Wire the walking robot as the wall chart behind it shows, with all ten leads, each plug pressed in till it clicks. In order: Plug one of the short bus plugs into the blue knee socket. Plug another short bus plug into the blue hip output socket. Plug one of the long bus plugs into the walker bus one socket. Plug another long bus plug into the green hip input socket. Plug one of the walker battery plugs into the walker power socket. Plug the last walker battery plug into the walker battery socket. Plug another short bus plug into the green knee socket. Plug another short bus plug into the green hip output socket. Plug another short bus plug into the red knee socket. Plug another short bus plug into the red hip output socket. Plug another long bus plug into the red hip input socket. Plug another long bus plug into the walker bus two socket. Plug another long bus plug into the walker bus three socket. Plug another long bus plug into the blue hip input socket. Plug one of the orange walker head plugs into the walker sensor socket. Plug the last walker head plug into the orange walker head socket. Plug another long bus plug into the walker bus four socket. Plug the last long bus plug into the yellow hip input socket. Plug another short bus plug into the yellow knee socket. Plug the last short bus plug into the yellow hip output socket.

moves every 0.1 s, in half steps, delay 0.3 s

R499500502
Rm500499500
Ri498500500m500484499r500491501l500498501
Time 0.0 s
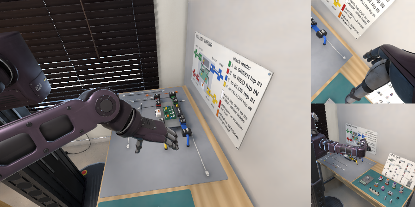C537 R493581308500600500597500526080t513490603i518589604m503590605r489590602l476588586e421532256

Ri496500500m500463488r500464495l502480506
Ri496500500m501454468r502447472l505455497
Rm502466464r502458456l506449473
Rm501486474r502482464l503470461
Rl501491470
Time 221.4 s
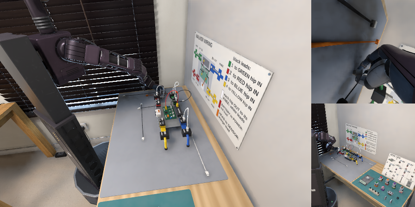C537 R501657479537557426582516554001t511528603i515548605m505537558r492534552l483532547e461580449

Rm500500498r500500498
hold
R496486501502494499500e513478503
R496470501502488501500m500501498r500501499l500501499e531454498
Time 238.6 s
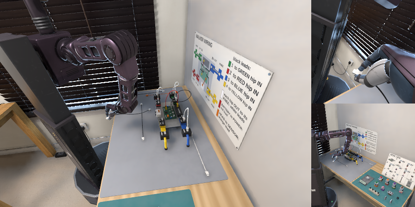C537 R426624387457590501436468570002t513529605i515549606m506538553r491536547l481535543e469528362

R508566475487490483500
R505560480489492482500
R504552482491494484500
R503546487493494488500
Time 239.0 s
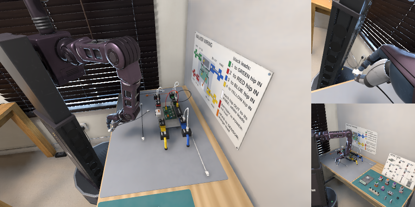C537 R430637374468594488423481562002t513529605i515549606m506538552r491536547l481535543e471536363

R501540489494494491500
R502536491495496491500t502513495i501486495
R500530494496498493500t502509497i500491497
R501526496497498495500t502507498i500493498m500500501
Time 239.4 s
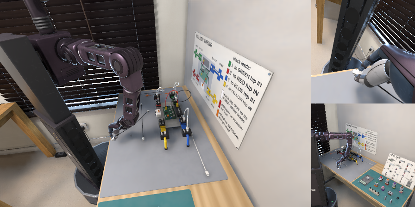C537 R431647371478596482419492559002t513529605i515549606m506538552r491536547l481535543e471543364

R500524500r500500501
R501522502m500499502l501499501
R499518502
R501514502
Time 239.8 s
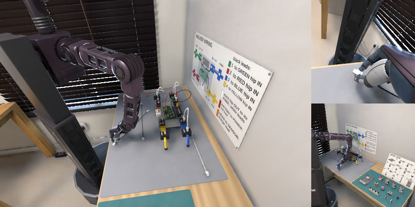C537 R432653369482596479418497558002t513528605i513550606m506538552r491536547l481535543e471547365

hold
R499502502
hold
Rt499507498i501492497
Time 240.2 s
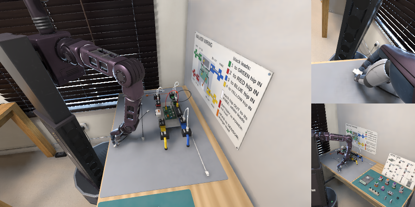C537 R432657369482596479418497557002t514528605i513550606m506537554r491536548l482534544e471551365

hold
Rt500505499i501495499
Rt501501500i500499500
Rt501498500i500502500
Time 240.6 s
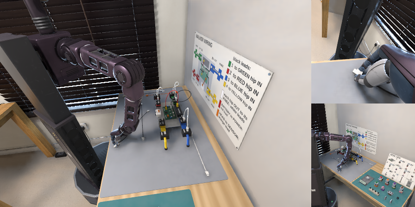C537 R432657369482596479418497557002t513528605i513550606m506537554r491536548l482534544e471552365

Rt501496500i500504500
Rt500492499i499509499m500500501r500500501l500500501
Rt499495500i499507500m500501503r500498503l500499502
Ri499503500m500500504r500499502l501498503
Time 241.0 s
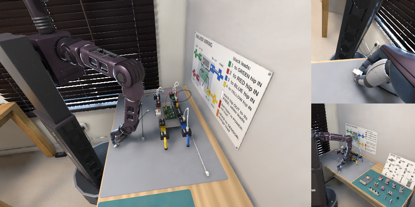C537 R432657369482596479418497557005t514526605i513551606m506537554r491536548l482534544e471551365

Rt499500500r500500502
Rm499501503r500500502l501499502
Rm499500502
Ri501499499r500500502l500500501
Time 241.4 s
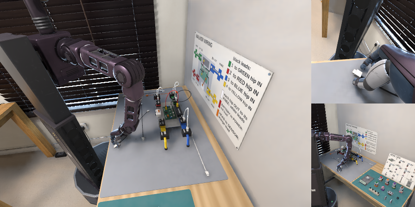C537 R432657369482596479418497557014t513521605i512558606m506537558r492535551l482532547e471551365

Rm500500502l500500501
Rr500500502
Rl500500501
R501494502m500499501
R501486504r500499501l500501501
R502478514
R501472527501504498500
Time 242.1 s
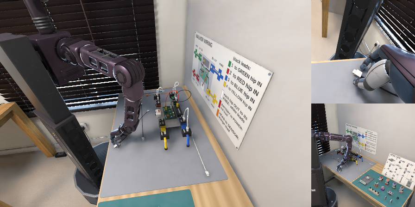C537 R432657369482596479418497557013t513521604i513557605m505537561r492534554l482532549e471551365

R496476549503510497500t500505499i500497499
R489484573505516497500t500501500i499500500
R480494596505522497500t500504499i500497499
R478498610507528496500t500498501i500501501
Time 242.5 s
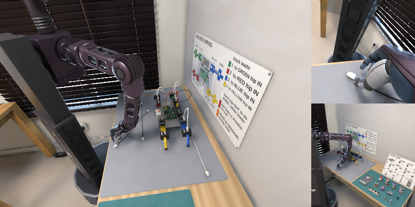C537 R432653372483596480419498559012t513521604i513557605m505536562r492534555l482533550e471548365

R476498618507532496500
R476494618508534498500
R477488608508534500500t500499500
R479486599510534499500
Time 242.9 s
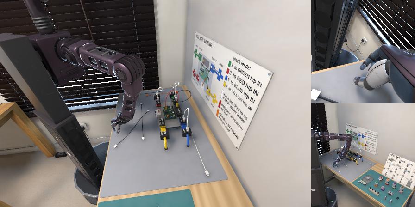C537 R429652392483598487430497571010t513523604i513556605m505536562r492534555l482533550e472548365

R483486590508532500500
R485484583507532502500e482534486
R489482582507534504500e473538478
R490482579507534504500
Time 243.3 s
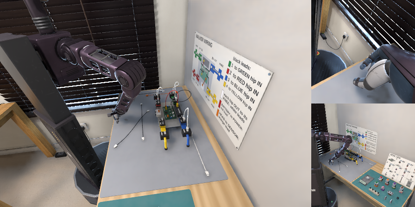C537 R424650412481598496448494585012t512522605i513557606m505536562r492534555l482533550e472554367

R493482583510538506500
R498480579510540506500
R503480572508540508500
R505480565508540508500
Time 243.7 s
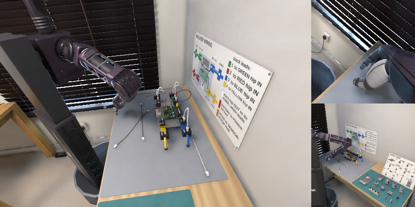C537 R422645431478597507473487596012t512522605i513557606m505536562r492534555l482533550e466564362

R506480562506540509500
R509482558506540509500
R511482555506540509500
R516486545506540509500
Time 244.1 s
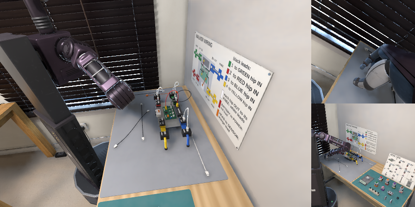C537 R423641444476595518502482598012t512522605i513557606m505536562r492534555l482533550e457574359

R519488540507540511500
R522490536507538511500
R523490531507538511500
R524490529507540511500
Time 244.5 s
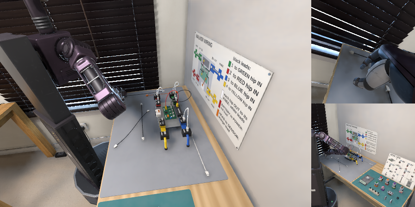C537 R425638453476593528527479594012t512522605i513557606m505536562r492534555l482533550e450582358

R525492524507540511500e441538503
R529496517506538509500
R534500512506540509500
R533502508505540511500
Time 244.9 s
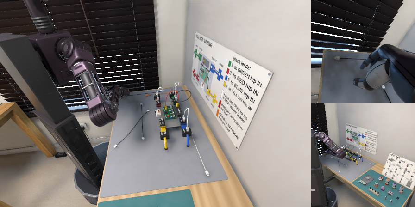C537 R431636460478589540556478580012t512522605i513557606m505536562r492534555l482533550e435593357

R532502504505538511500
R533502501506538509500
R535504499506540509500
R533506493505540509500
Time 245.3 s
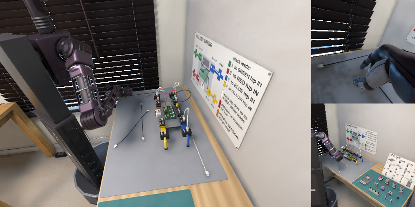C537 R437636462482586548575480563012t512522605i513557606m505536562r492534555l482533550e426597358

R534508487505540509500
R534510481506540509500
R537514476506540509500
R534514474506540509500e453508517
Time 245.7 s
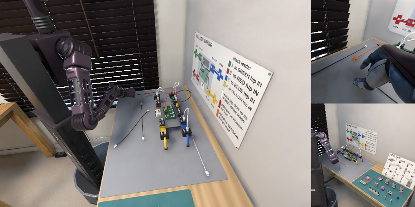C537 R446637460492583556592484537012t512522605i513557606m505536562r492534555l482533550e410603362

R534514474505540509500e463508518
R533514470504540507500e473506514
R532516466504540507500e480502510
R528518459503540505500e487498499
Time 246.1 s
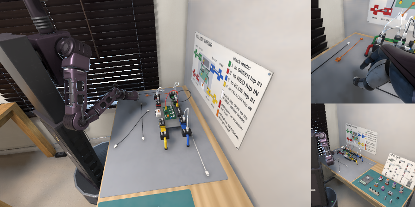C537 R453640455503580560599490509012t512522605i513557606m505536562r492534555l482533550e399605365

R527518453505540505500e491496496
R525520448505540505500e494494493
R525520448503540505500e498494492
R524520452503540503500e503498497
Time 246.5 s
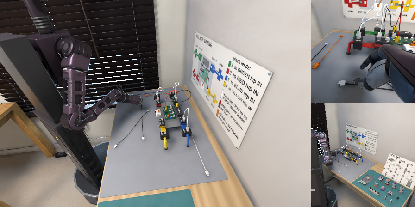C537 R460643446516578561598494481012t512522605i513557606m505536562r492534555l482533550e396604365

R524524456503538503500e504502501
R522526473503530503500e514506505
R520528489501520502500e523508508
R517524502500510500500e522510511
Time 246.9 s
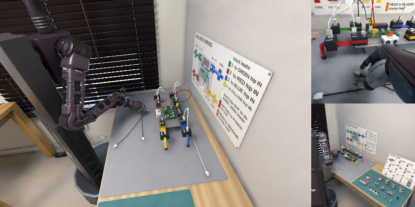C537 R465647437528577557591498458012t512522605i513557606m505536562r492534555l482533550e396604364

R510518508e513510511
R502510508
R500504506
hold
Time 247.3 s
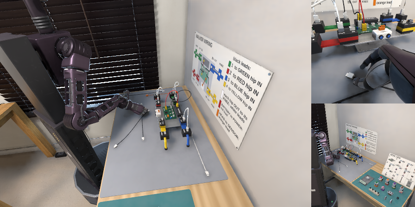C537 R469652435535576555585500447012t512522605i513557606m505536562r492534555l482533550e400606366

hold
hold
R501504504502502499500
R503510505504502499500
R508518508505504497500e503506510
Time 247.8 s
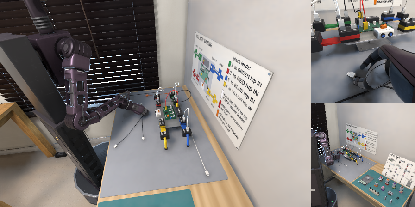C537 R469653435534576554585500447012t512522605i513557606m505536562r492534555l482533550e400606367

R509520512507504496500e511508511
R510520516e518508512
R509516516e521506509
R507512512e517504508
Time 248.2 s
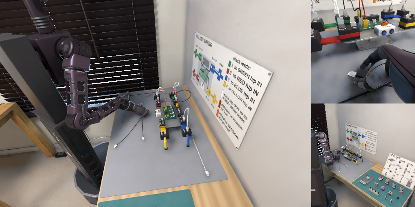C537 R471656437537574556583500445012t512522605i513557606m505536562r492534555l482533550e401607369

R505508509e510504506
hold
hold
hold
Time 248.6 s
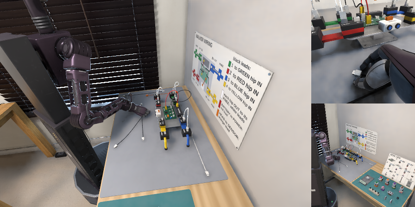C537 R472658439538573557583500445012t513522605i513557606m505536562r492534555l482533550e404608371

Rt500505500i500494500
hold
Rt499506500i500493500
Rt499505500i500492499
Rt500505500i501491499
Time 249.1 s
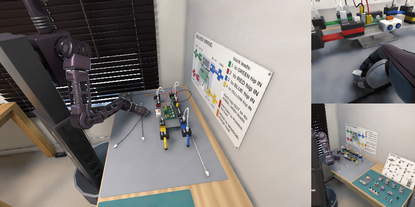C537 R472658439538573557583500445010t513524605i513556606m505536562r492534555l482533550e404608371

Rt500505500i501491499
Rt500505498i501493498
Rt500512495i502485494m500500498r500501498l500500498
Rt502520491i504478490m500500497r500500497
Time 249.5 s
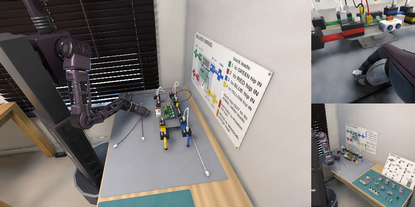C537 R472658439538573557583500445002t513528605i513551607m505536562r492534555l482533550e404608371

Rt502522491i504479490l501500498
Rm500500497r500500498l501501498
Ri504479491r500500498
Rm500500497r500500498l500500498
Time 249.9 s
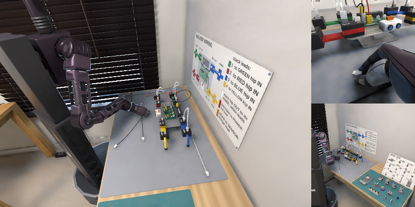C537 R473658439538573557583500445001t513529604i513549606m505536559r492534553l482533548e404608371

hold
Rm500500497r500500498l500500498
R499500502
R497486505500494500500
R498470509499488502500t501519493i503482492m500501498r500501498l500501499
R497460513499478502500t501512496i502488496
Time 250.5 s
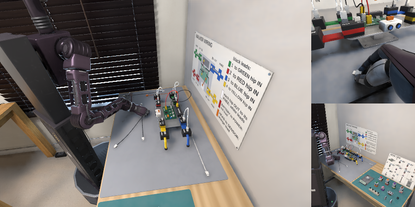C537 R473658439538573557583500445001t513529604i513549606m505537555r492534550l482534545e404608371

R494462518499470504500t501510497i500490496l500501499
R494466522497464505500t503511497i498488496r500501499l500501499
R494470524495462505500t504510497i501489496e573464462
R494474524495462505500e578462467
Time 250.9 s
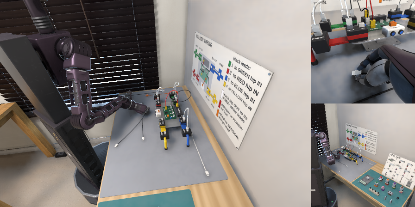C537 R472652441530574560589501454001t511529604i516549606m505538553r492535548l482535544e409605365

R494476522497462505500t503512496i502488496r499501499
R492478523495460505500t502511496i501490496
R492478525495460503500
R494478524494462502500t501512496i501488496
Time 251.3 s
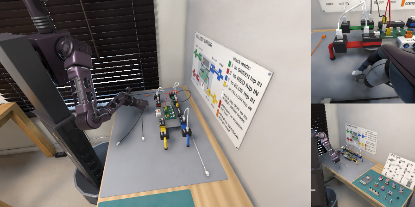C537 R470647445514576563597503475002t513529605i514549606m505538553r492535547l482535543e420600360

R494480522494462500500t500510497i501489497
R494480522491462496500t501511497i502488496
R494480522492462494500t501510497i502489496
R493482520494464491500e565456510
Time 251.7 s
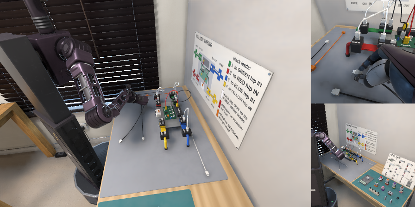C537 R468642450493579561600505505002t514529604i513550606m505538553r491536547l482535543e438590357

R493482520493464489500e559458511
R493482519492464486500e551462513
R493484519494464485500
R492484517495466483500
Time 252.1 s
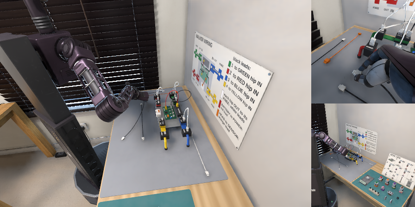C537 R466639453483582555596502527002t514529605i513550606m505538553r491536547l482535543e448584358

R492484517497466482500
R492486515499466480500
R493488514499468480500
R493488512500468477500
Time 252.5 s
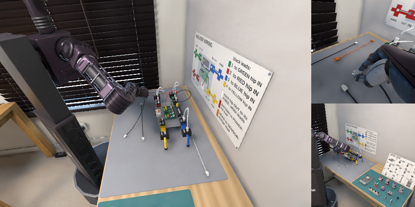C537 R465636456480587545585492553002t514529605i513550606m505538553r491536547l482535543e458576361

R493488512500468477500
R492488510503468479500
R494488510503468479500
R494490508501468479500
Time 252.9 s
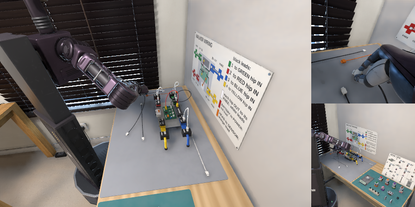C537 R464634458483590541571483568002t514529605i513550606m505538553r491536547l482535543e461573362

R496488507501468479500
R496488507501468479500
R497488505501466479500
R499488504499468480500
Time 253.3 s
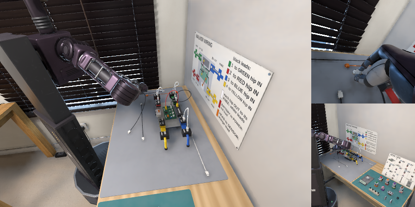C537 R463631460488591538550472582002t514529605i513550606m505538553r491536547l482535543e464570364

R501488502497468480500
R500486500493466481500
R502486493491466482500
R507486488487470481500t500512496i502488496
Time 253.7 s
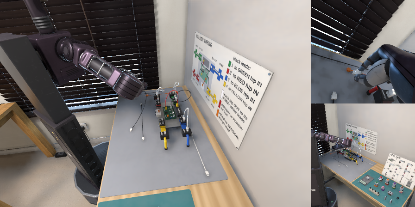C537 R463629461493593536526467591002t514529605i513550606m505538553r491536547l482535543e468564366

R513488478482474480500t500511497i502489497
R519486470483480476500t500512496i502488496
R525488462486486471500t500510497i501489497
R526492460494494469500i501489496
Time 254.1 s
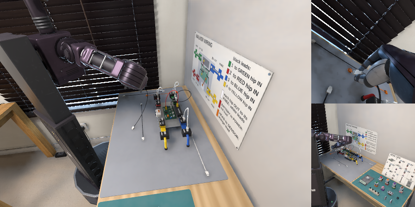C537 R464627459498596529500471596002t514529605i513550606m505538553r491536547l482535543e473555369

R526496466500500471500
R529496467507504471500
R531498469508504467500
R532498471507506465500
